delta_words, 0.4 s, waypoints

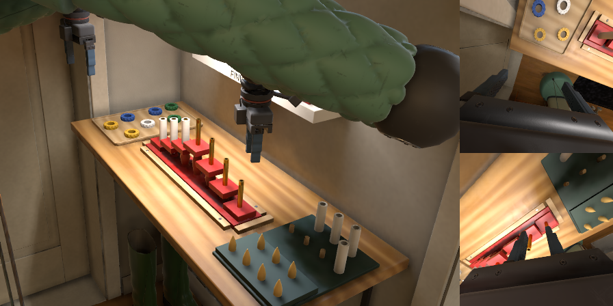R 79 527 1010, 1 100 1, 20 0 -98, 36. L -393 462 1363, 0 100 0, 66 0 -75, 110. Base. Camera 684, 2 47 88, 100 -5 0

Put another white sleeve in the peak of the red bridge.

R right 90 down 25 near 120 tipright 1 L right 1 near 1 B500500500
